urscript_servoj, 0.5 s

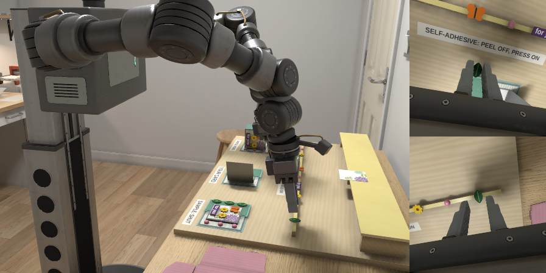R joints 100 25 -125 82 -55 2 -28, 638 -259 74, 20 -1 -98, -6 -100 0, 28. L joints 98 2 -118 84 -61 -1 -9, 581 42 70, 21 -1 -98, -4 -100 0, 15. Torso joints 727. Base. Camera 603 -1050 474, -20 93 -30, 98 21 0
servoj([1.7445, 0.4347, -2.1746, 1.4369, -0.9646, 0.0417, -0.4861]) # right
rq_move(190) # right
servoj([1.7055, 0.0278, -2.0649, 1.4618, -1.0596, -0.0213, -0.1628]) # left
rq_move(221) # left
set_torso([0.727])
set_base([0.000, 0.000, 0.0000])

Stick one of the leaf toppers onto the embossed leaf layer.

servoj([1.6887, 0.4102, -2.1867, 1.3561, -0.9269, 0.0429, -0.5241]) # right
servoj([1.6559, 0.0408, -2.0829, 1.6257, -1.0519, -0.1511, -0.0245]) # left
rq_move(237) # left
set_torso([0.731])
